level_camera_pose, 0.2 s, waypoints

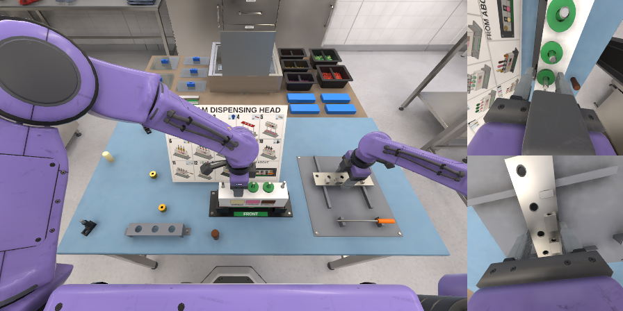R 422 668 361, 0 100 0, -1 0 -100, 56. L 15 565 280, 0 100 1, 0 1 -100, 47. Base. Head 0 55. Camera 694, 0 82 58, 100 0 0
R606667340500600500499500400056 L504641320500600501500501400047 B500500500 E500500

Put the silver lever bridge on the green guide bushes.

R606665341500600500499500400046 L504640320500600501501501400047 E500499
